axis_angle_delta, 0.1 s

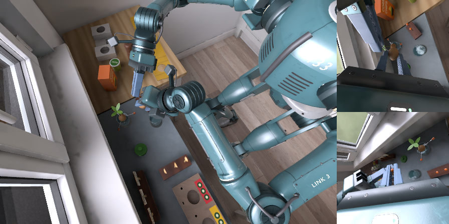R 532 -108 226, 48 63 -61, 17 -75 -64, 7. L 522 -71 195, 49 -44 -75, -66 38 -65, 27. Base. Camera 520 186 717, -11 -37 -92, -94 35 -2

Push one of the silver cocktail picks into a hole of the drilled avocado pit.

right position: -0.1 0.3 -0.5; rotation: 0.19 -0.60 0.78 9.6; gripper: 0.0
left position: 0.0 -0.3 0.4; rotation: -0.80 -0.51 -0.32 1.0; gripper: 0.0
base: 0.0 0.0 0.0
